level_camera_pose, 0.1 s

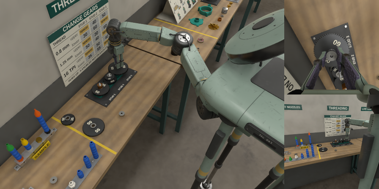R -146 925 1049, 0 100 1, 63 0 -77, 29. Base. Camera 1015, 0 76 65, 100 0 0
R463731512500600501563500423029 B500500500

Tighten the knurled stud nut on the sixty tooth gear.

R463731512500600501540500408019
